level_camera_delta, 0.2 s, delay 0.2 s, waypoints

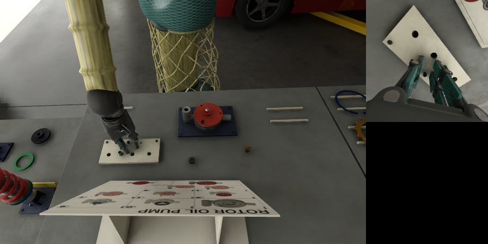R -225 598 347, 0 100 0, -85 0 -52, 24. Base. Camera 632, -5 81 59, 100 6 0

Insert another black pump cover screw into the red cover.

R500500500500501500476 B500500501
